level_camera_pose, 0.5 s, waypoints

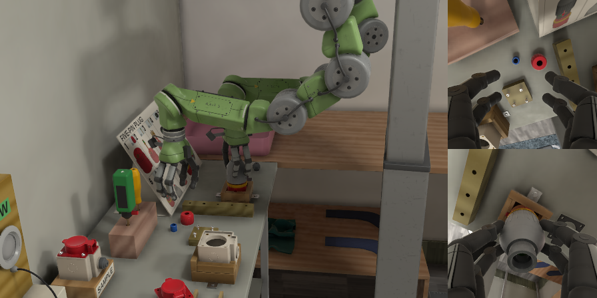R 12 705 1590, 1 100 0, -33 0 94, 46, tips 19 -31 146, 18 31 146, -18 29 146, -18 -30 146. L -153 672 1394, 0 100 0, 58 0 82, 62, tips 18 39 146, 18 -39 146, -18 -39 146, -18 39 146. Base. Camera 1582, -1 37 93, 100 4 0
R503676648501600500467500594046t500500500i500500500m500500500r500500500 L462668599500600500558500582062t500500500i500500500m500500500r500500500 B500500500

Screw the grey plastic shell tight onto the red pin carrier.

R503677648500600500568500573030t499535485i500453476m500454477r500546477 L462668599500600500558500582063i500499500m500499500r500501500
